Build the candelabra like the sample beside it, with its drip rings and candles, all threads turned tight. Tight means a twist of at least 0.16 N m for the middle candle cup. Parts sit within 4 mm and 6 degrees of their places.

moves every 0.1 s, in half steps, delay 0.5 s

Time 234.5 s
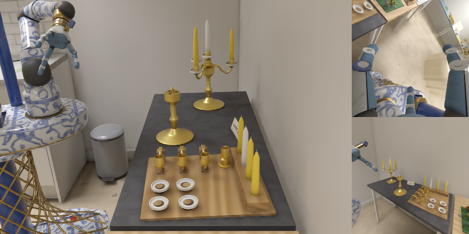C524 R391571541497556417405473485142t500418647i571541647m429541647e334545649

hold
B502496500
B506486500
B511472500
B517459500
B521450500
B523444500
B524442500
B523446500
B520452500
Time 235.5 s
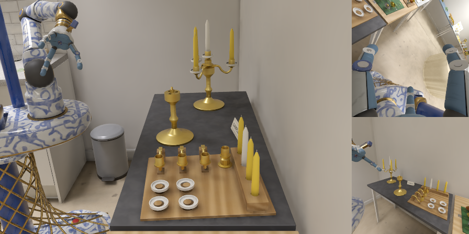C524 R396571535497556417405473485142t500418647i571541647m429541647e338545644

B516462500
B511473500
hold
hold
hold
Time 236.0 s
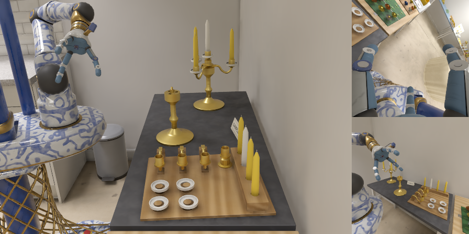C524 R418571512497556417405473485142t500418647i571541647m429541647e359545622

hold
hold
hold
hold
hold
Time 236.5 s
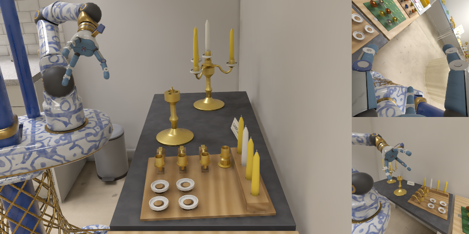C524 R423571506497556417405473485142t500418647i571541647m429541647e367545612

R527502495t500502500i498499500m502499500
R558506492501498498500t500508500i493496500m507496500
R588522486505488498500t500512500i490494500m510494500
R602536484509474493500t500511500i491495500m510495500
R604542483512460490500t500509500i491495500m509495500
R607538482516448487500t500506500i491495500m509495500
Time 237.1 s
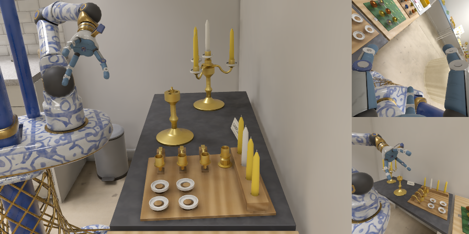C524 R424571505497556417405473485142t500418647i571541647m429541647e367545613

R612530480518440492500t500505500i491495500m509494500
R610526479519440501500t500505500i491495500m509495500
R601540480521444512500t500506500i491495500m509494500
R585558482524448522500t500507500i491494500m510495500
R561570486527454531500t500508500i490494500m510494500
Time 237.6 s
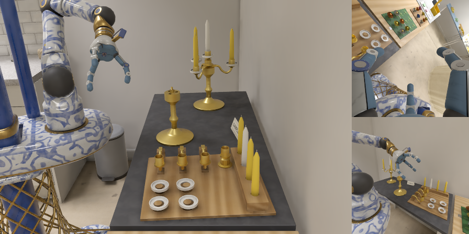C524 R445577502511560421407477470121t500432647i559534647m441534647e378533605

R540574489529460536500t500508500i490494500m510494500
R526574493532464540500t500508500i490494500m510494500
R519570494532468540500t500508500i489494500m511494500
R514570497534470540500t500509500i489494500m510494500
R510572495534470540500t500511500i495497500m505497500
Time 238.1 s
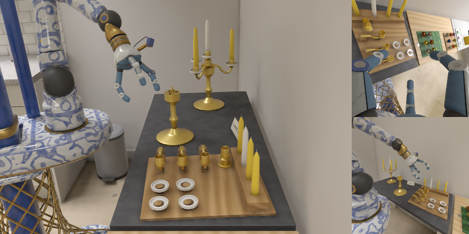C524 R472587497539575447433483427094t500441647i546527647m454526647e383512572

R510586495534472536500t500512500i495497500m504498500
R508598496529478530500t500513500
R505590498519486518500t500506498i490494497m510494497
R503572499t500502500i499500500m501499500
R499540502t500502500i501501500e513514475
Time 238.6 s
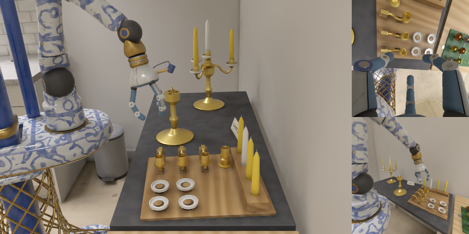C524 R479607496520596481465489407063t500453647i531518647m469518647e401508539

Rm496502501e502506490
R498500499500500500500
hold
hold
hold
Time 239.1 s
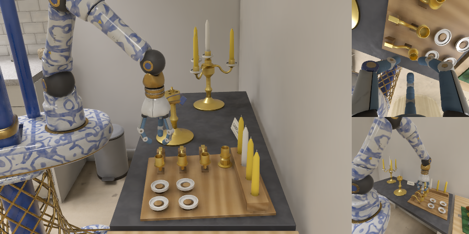C524 R480629496500600504482504402041t500467646i523513646m477513646e419518516

hold
R500516494499500497500t500501500i499499500m502499500
R500536487t500507498i492495497m508495497
R500546487499500497500t500503500i498499500m502499500
R501548492499500497500t500505498i495497498m506497498
R500544496t500511496i486492494m514492494
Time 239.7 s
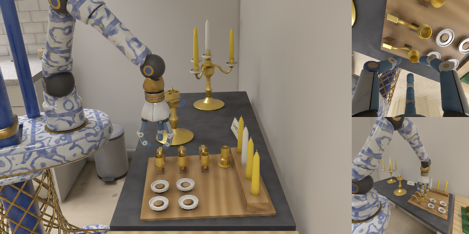C524 R480631496500600504482504402046t500469647i527516647m473515647e419519514

R500540500t500503501i498499501m503499501
R500524500t500506502i496498502m498501502
Rt500502500i495497499m505497499
Rt500516492i479487488m522487488
R500500500t500524485i470482477m533481477
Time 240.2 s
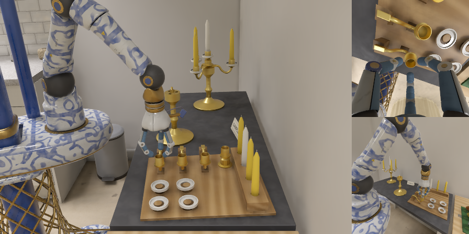C524 R480640494501600503482503402037t500473646i523513646m477513646e422522511

Ri471484479m530483479
Ri472485480
hold
Rt500523487
hold
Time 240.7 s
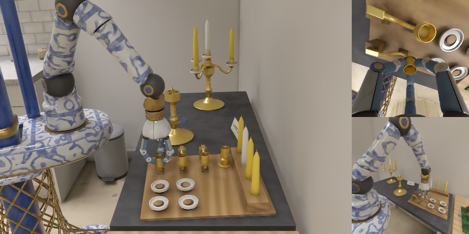C524 R480645493502600503482503402023t500479646i517509645m483510645e425524509

hold
R498478499
R500456500
R511438506500498500500
R524432515500494500500
R554430533500482500500e500492517
R579434551499468502500e522504510
R593446560499454502500e539516504
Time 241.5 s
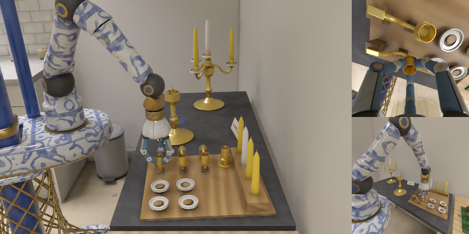C524 R480644493502600503482503402021t500480645i516509644m484509645e424524510

R594456563497444501500e548524503
R588460562497440501500
R584458567499438502500i473484481
R573458574499438502500
R562456580499438502500
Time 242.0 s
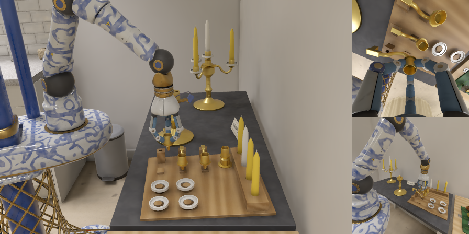C524 R490627500501600502495502400021t500480645i516509644m484509645e423520515

R550452589499436502500
R539452591501438503500
R526450597501436503500m528482479e529512526
R514450601500436504500
R504450604500438504500
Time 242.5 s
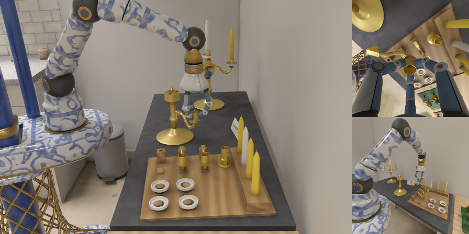C524 R512616517498600500546501411021t500480645i516508644m484509645e436527517

R498450608500442504500
R496452614501454503500
R494460613501466503500
R496492586501482503500
R497520554502492501500e515514516
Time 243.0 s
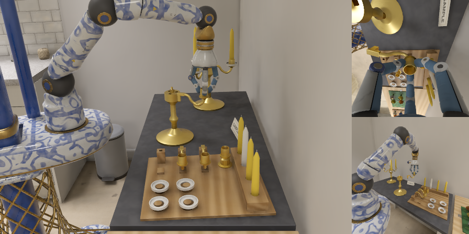C524 R521603542496600498587502451021t500480645i516508644m484509645e445531525

R499522521
R498508506500500500500
hold
hold
hold
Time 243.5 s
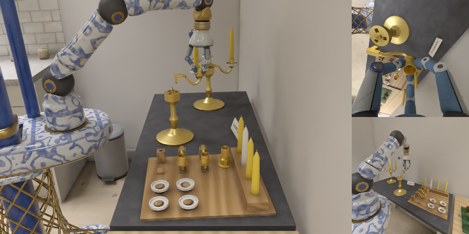C524 R520594569495600497599505487021t500480645i516508644m484509645e449532537

hold
hold
R499506497501502496500
R498512495503504492500
R496516494503504492500
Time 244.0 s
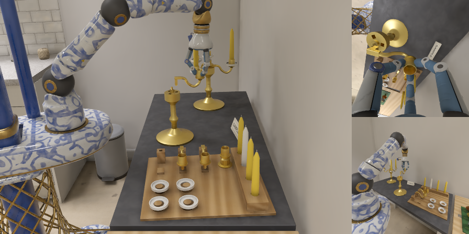C524 R520597572495600497599505488021t500480645i516508644m484509645e451533538

R497518497502502494500
R498512499
R498504499m528481478
hold
hold
hold
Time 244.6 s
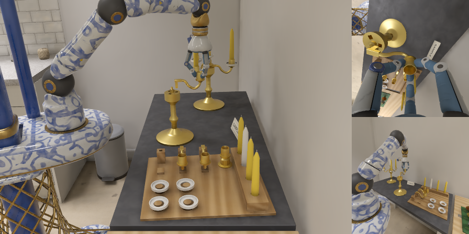C524 R520599572499600498599501485021t500480645i516508644m484509645e448531536

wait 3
R501500498
R503502499
R502506501500498500500
R499508502
R498510499
R498510499
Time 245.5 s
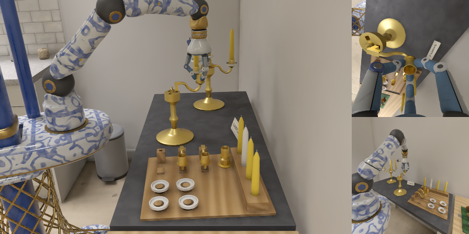C524 R520601571500600499599500485021t500480645i516508644m484508645e448531535

R500510500
R500508500t501523487i474484482
R500508500
R500508500
R500510500
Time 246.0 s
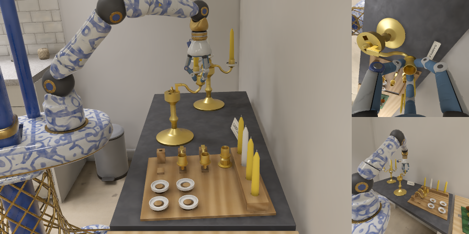C524 R520603571500600499599500486021t500480645i516508644m484508645e448531535

R498510499
R498510499
R500510500
R500510500
R500506500
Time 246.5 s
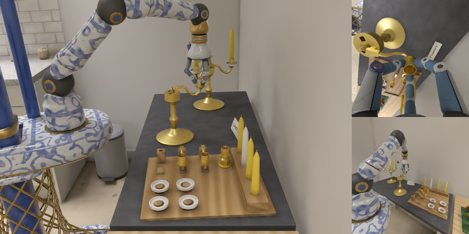C524 R520606571500600499599500486021t500480645i516508644m484508645e448532535

hold
hold
R500500500t501518491i480487488m522485485
Rt500506498i493495497m508494496
Rt500499500i501500500m499500500
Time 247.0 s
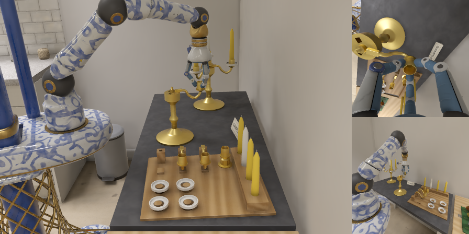C524 R520609572500600499599500486021t500480645i516508644m484508645e449532535

Rt500499500i501501500m499500500
Rt500498500m499501500
Ri501501499m499501499
Rt500494500i505503500m495503500
Ri507504500m493504500
Rt500495500i507504501m494504501
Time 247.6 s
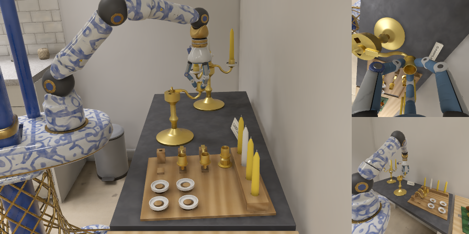C524 R520609572500600499599500486024t500479646i517508645m483509645e449532535

Rt500497501i504503501m496503501
hold
hold
Ri500501501
hold
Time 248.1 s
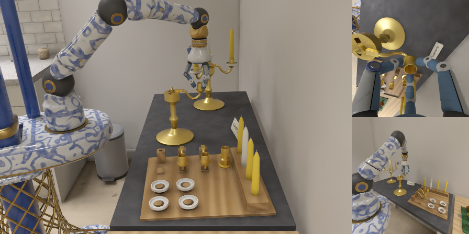C524 R520609572500600499599500486035t500474646i522512645m478512645e449532535

R500496500t500498500i501501500m499501500
R498480499
R499458497501502498500t500499500i501500500
R496438492501504496500
R494432483500508494500e469474491
R479454454500518483500
R466488425500530470500
R459518421501540462500
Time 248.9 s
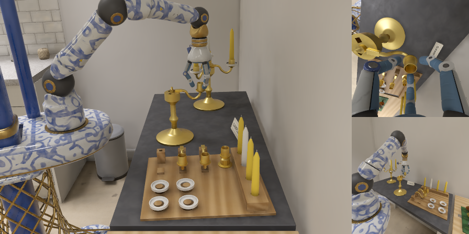C524 R520608572500600499599500486045t500469647i526515646m474515646e449532535

R465536432504544459500
R471548440510546461500
R471550440515548465500
R472552436519548471500
R474554431522550474500
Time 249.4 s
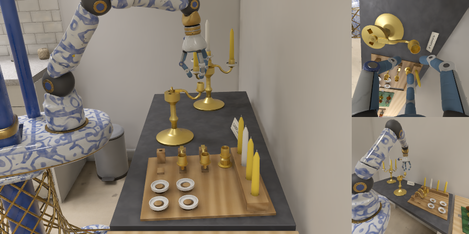C524 R516596562513599498595487473046t500469647i527515647m474516646e434521531

R476552427526552486500
R476548425529552498500
R480544422529552509500
R483538424527550519500
R487532425524548528500e532524442
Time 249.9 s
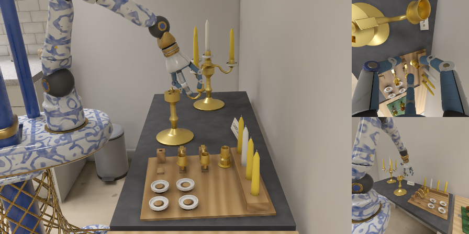C524 R509607545543590495567464435046t500469647i527515647m474516646e413511536

R489528426522546534500
R490524424518544537500
R491526420515542540500
R491532409510538538500
R490540405507532533500
